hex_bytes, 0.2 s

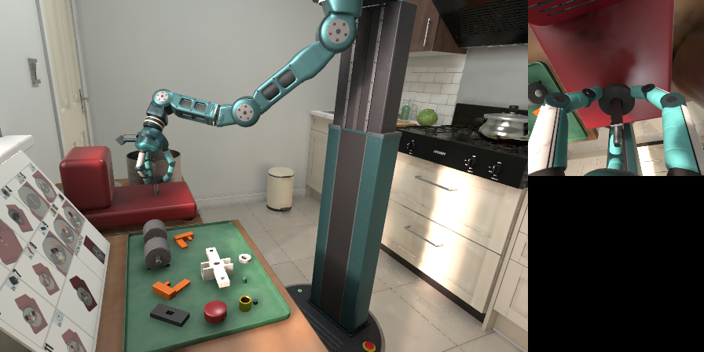R -339 326 942, 0 100 0, 37 0 93, 49, tips 0 -32 152, 29 17 152, -29 17 152. Base. Camera 445, 1 31 95, 100 -4 0

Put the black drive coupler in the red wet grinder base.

7F78068F1800800800C52800800800800800800800800800800800800
